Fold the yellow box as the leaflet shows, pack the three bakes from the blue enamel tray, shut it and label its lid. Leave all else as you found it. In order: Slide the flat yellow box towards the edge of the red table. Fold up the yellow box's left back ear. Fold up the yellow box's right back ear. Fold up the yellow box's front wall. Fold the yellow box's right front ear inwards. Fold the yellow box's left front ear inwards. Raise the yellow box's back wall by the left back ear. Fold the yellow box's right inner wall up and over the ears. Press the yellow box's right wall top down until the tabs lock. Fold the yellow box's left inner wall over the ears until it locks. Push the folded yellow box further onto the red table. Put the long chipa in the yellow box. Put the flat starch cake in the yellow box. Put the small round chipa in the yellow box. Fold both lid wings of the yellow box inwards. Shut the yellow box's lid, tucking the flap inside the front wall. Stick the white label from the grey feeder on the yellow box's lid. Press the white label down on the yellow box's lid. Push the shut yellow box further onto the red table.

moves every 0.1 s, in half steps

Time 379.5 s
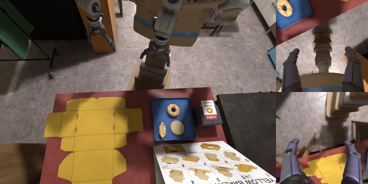C568 R454650382500600500596500471126t500426646i500574647e432568430 L529643352500600500404500529126t500575646i500426647e584566366

R503496503 L503498503
R503492503e493508493 L503492503
R504478501e481516485 L504478501e497482503
R504462501e477510480 L504462501e499466504
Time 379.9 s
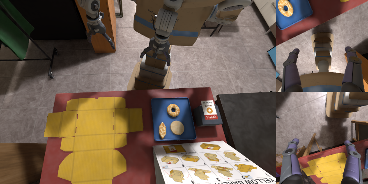C568 R454647382500600500596500471126t500426646i500574647e430569429 L529640352500600500404500529126t500575646i500426647e584564366

R501448501e486488486 L504450501e497456506
R501446501e499466493 L503446503e496454507
R504450501e501458496 L503450503e494456506
R504454501e501458496 L503454503e496458504
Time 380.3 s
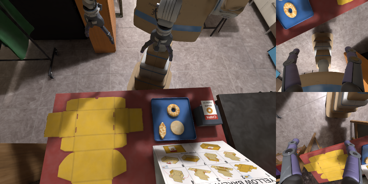C568 R454638382500600500596500471126t500426646i500574647e428564428 L529631353500600500404500529126t500575646i500426647e584554367

R504458501e501458496 L504458501e496460501
R503466503e499462496 L504468501e497464497
L504484501e496480496
hold
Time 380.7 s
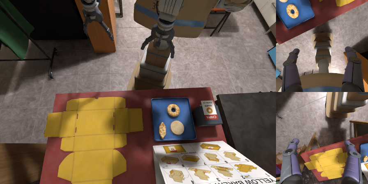C568 R454632382500600500596500471126t500426646i500574647e428556428 L529625352500600500404500530126t500575646i500426647e584547367

hold
hold
hold
R504496501
B501496502
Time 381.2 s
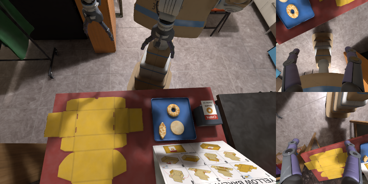C568 R454632382500600500596500471126t500426646i500574647e428557428 L529625352500600500404500530126t500575646i500426647e584547367

B504488505
R499498501 B507480509
B509472512
B511465516
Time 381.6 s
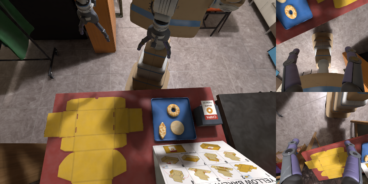C568 R447632379500600500596500473126t500426646i500574647e420557424 L524625352500600500404500527126t500575646i500426647e577547368

B514458519
B517451522
L501498501 B519444525
B520441527
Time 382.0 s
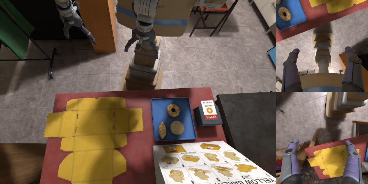C568 R430632372500600500598500479126t500426646i500574647e400557415 L508625349500600500402500521126t500575646i500426647e560547368

B522436528
B522434529
B523431531
B523432531
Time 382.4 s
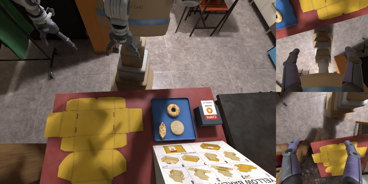C568 R406632360500600500599500488126t500426646i500574647e373557401 L485625344500600500401500513126t500575646i500426647e537547368

B524432530
B523434529
B521437528
B520440527
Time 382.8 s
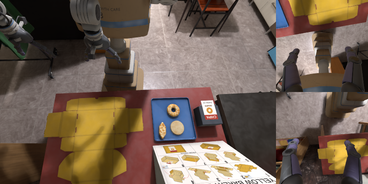C568 R384632345500600500600500496126t500426646i500574647e347557383 L464625336500600500400500504126t500575646i500426647e514547365

B518446524
B517450523
B515457519
B512463516
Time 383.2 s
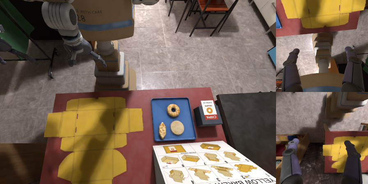C568 R368632334500600500600500503126t500426646i500574647e329556369 L448625330500600500400500497126t500575646i500426647e496547361

B509471513
B507480509
B504488505
hold
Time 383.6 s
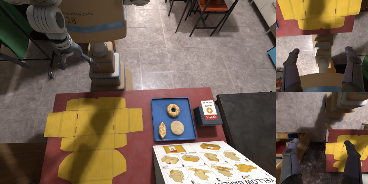C568 R361632328500600500600500506126t500426646i500574647e321556362 L442625327500600500400500494126t500575646i500426647e489547359

hold
hold
hold
hold
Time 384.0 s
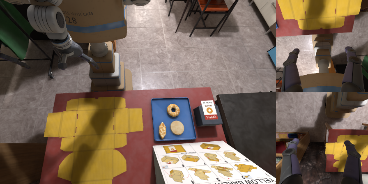C568 R361632328500600500600500506126t500426646i500574647e320557362 L442625327500600500400500494126t500575646i500426647e488547360

hold
hold
hold
R506500497t500501500i500499500 L507502499500494503500t500499500i500501500
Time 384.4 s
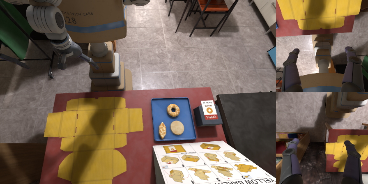C568 R361632328500600500600500506126t500426646i500574647e320557362 L442625327500600500400500494126t500575646i500426647e488547360

R508506491497500500500t500502500e508496494 L511508494500486503500t500498500i500502500
R510512484t500506502i500491503e511492494 L518514487500478506500t500494502i500509503
R514514480494500500500t500504500i500496500e516490493 L522516483499472507500t500496500i500504500
R518518473492500500500t500505501i500492502e520490489 L528522474499464510500t500495501i500508502
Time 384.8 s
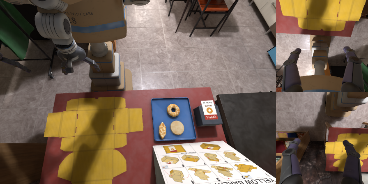C568 R363635325500600498600500506121t500430647i500568648e323555361 L445628324496600500402497479121t500570647i500432648e493549356

R520520469492500500500t500512503i500482504e523492486 L531526471499458513500t500488503i500519504
R521524464490500499500t500502499i500499498e521502479 L532530470499454513500t500498499i500502499
R521524464490500499500t500500498i500502497e518510476 L535530470499452513500t500500498
R520524466490500499500t500497497i500506496 L532528470497454511500t500502497i500493496
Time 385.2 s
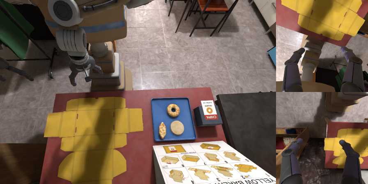C568 R367640317500600492600500506109t500436647i500561648e327555357 L451634317488599497415488449109t500565647i500439649e505555350

R520526466490500499500t500502499i500500498 L534530471499454513500t500498499i500499498
R520524466492500500500t500505500i500496500 L534530471499454513500t500495500i500502499
R521524464492500500500t500508501i500491502 L534530471499454513500t500494500i500504500
R521524464490498499500t500516502i500477502 L532530470497454511500t500495500i500504500
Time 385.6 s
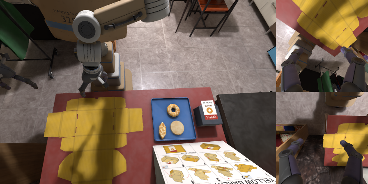C568 R370646309500599487600500506104t500439646i500560647e331558351 L457641310481598491438481424105t500561646i500439647e515563347

R522524466490498499500t500502500i500496500 L532528470497454511500i500505500
R520524466490500499500t500498499i500500498 L532528470499454513500i500505500
R520526466492500500500t500501498i500503498e520530472 L532530470499454513500t500493500i500505500
R521526464492500500500t500502500i500492499e520532472 L532530470499452513500t500498500i500505500
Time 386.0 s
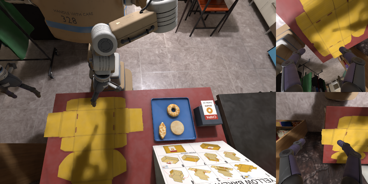C568 R374652300501598481600500507092t500444646i500552647e335563346 L464648302477596483469476408095t500556646i500444647e523570345

R521524464490500499500t500503500i500496500 L532530470499454513500t500493500i500505500
R520524466490500499500t500502500 L532530470499454513500t500499500i500505500
R520524466490500499500t500511500i500490500 L531528471497454511500t500493500i500505500
R520524466492500500500t500504500i500497500 L531528471497454511500t500493500i500505500
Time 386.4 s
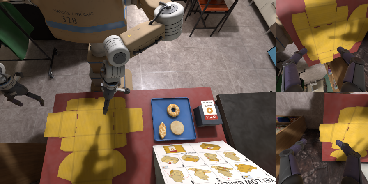C568 R379658292502597475600500506080t500450646i500546647e339568342 L470655295476594474504475403084t500551646i500450647e530577345

R520524466492500500500t500503500i500495500 L531530471499454513500t500493500i500505500
R520526466490500499500t500501500 L529530470499454513500t500494500i500505500
R520526466490500499500t500508500i500496500 L529528470497454511500t500495500i500505500
R518524467490500499500t500504500i500490499 L529528470497454511500t500495500i500505500
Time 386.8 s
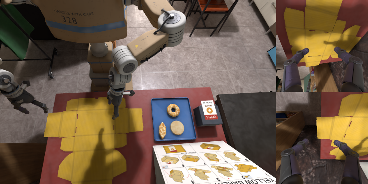C568 R383664284502595470600500507070t500455646i500541647e344573338 L476661288477591466537476410070t500543646i500456647e533584345

R518524465490500499500i500496500 L529530470499454513500t500496500i500505500
R518524465492500500500t500505500i500497500 L528528472499454513500t500496500i500505500
R520524466492500500500t500504499i500497500e527538484 L531528471497454511500t500495500i500505500e496524496
R520524466490500499500t500505500 L529528470497454511500t500495500i500505500
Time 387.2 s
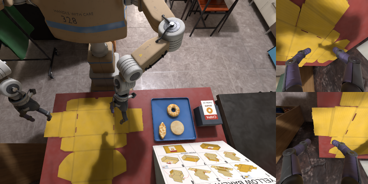C568 R387670276502594465600500506058t500461646i500536647e350579335 L483668281482589459567480429059t500537646i500461647e535590344

R520526466490498499500t500505500i500495500 L528528469499454513500t500495500i500505500
R518526465490498499500t500505500i500496500 L528528469499454513500t500495500i500505500
R518524465490500499500t500505500i500495500 L528528472497454511500t500495500i500505500
R518524467492500500500t500505500i500495500 L528530472499454510500t500495500i500505500
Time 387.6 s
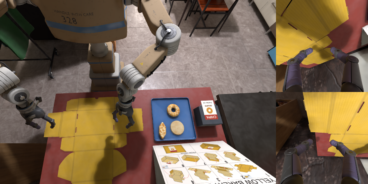C568 R391676267503591459600500507048t500466646i500531647e355586332 L489675273489588453589487456048t500531646i500467647e533596344

R518524467492500500500t500505500i500495500 L528528472499454510500t500495500i500505500
R520524466490500499500t500505500i500495500 L528528472497454511500t500495500i500505500
R518524467490500499500t500505500i500495500 L528528472497456511500t500495500i500505500
R514520472492500500500t500505500i500496500e531542500 L524522476499462510500t500496500i500505500
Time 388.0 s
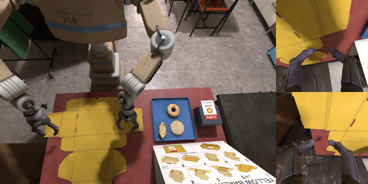C568 R395682260503589454600500507036t500473646i500525646e362593331 L495682267498587451599495487036t500525646i500472647e528602343

R513518476492500500500t500505500i500496500 L520518480499466510500t500497500i500505500
R510512484t500503499i500495499 L513512487499476507500t500498500i500505500
R506506491t500510497i500485495 L510508493499484504500t500494499i500508498
Rt500504499i500495499 Lt500499500i500501500
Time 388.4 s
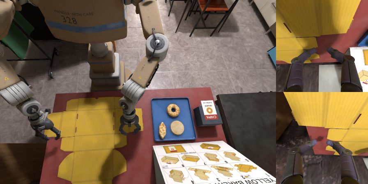C568 R397685255503587451600500507023t500479645i500518645e367598331 L499685263503587451600501506026t500521646i500478646e524606342

Rt500508498i500490497 Li500501500
Rt500496502i500508503 Li500499501
hold
Lt500501500
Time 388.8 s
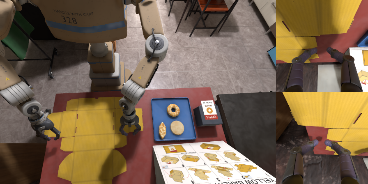C568 R397685255503587451600500507020t500480645i500517646e367598331 L499685262503587450600501507025t500521646i500479647e524606342

hold
hold
hold
R497496506
R497494509 L499494507
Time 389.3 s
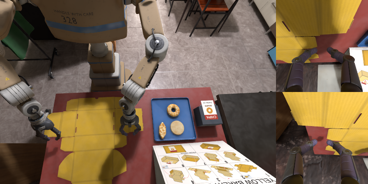C568 R397685255503587451600500507026t500479646i500521647e367598331 L499685262503587450600501507026t500522646i500479647e524606342

hold
hold
hold
R500510500t500501500i500498500 L500510500t500499500i500501500
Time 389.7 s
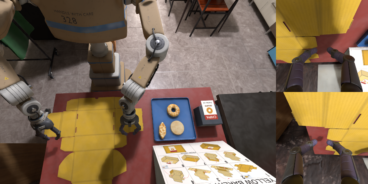C568 R397685255503587451600500507026t500479646i500521647e366598331 L499685263503587450600501507026t500522646i500479647e524606342

R500524500t500506498i500492497 L500524500500500497500t500495499i500508498
R500526500499500499500t500505500i500495500 L500526500t500495500i500505500
R500522500t500507498i500491497 L500520500t500495499i500507498
R500514503t500502501i500499501 L501514501t500488496i500517494
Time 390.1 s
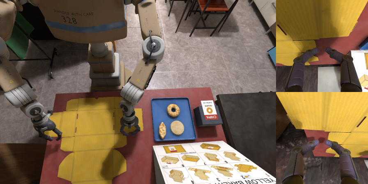C568 R397690254504587450600500507014t500484645i500515646e369602331 L499690262504587451600499507016t500517646i500485646e521609342

R500508506t500504499i500494498 L500510506t500496501i500504501
R499506504t500511496i500485494 L500506506
R499506504t500503501i500498502 L499504504t500500502i500498503
R499506504t500501502i500501503 L499504504t500496500i500503501
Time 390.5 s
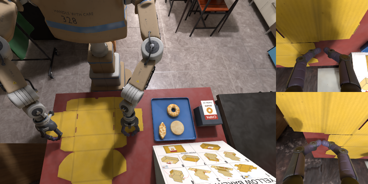C568 R397692254504587450600500507000t500491643i500506642e370604332 L499692262504587450600499507006t500512646i500490646e520610342

R499506504t500499503i500503504 L499506504t500495500
R499506504t500503501i500497501 L500508506t500495500i500505500
R499506507t500505500i500495500 L500508506i500502500
R499504507t500504498i500495498 Lt500492497i500512495
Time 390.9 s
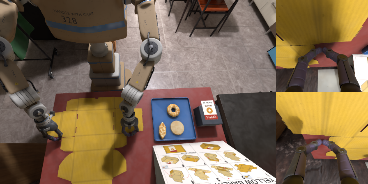C568 R397695254504587450600500507000t500492646i500507647e370606332 L499695262504587450600499507000t500507646i500493647e519612342

Rt500510495i500486493 L500498506t500490495i500516492
Rt500512494i500482491 Lt500497498i500507497
Rt500505498i500493497
Rt500502499i500496499 Lt500498499i500505498
hold
R500496506i500496498 L499496504
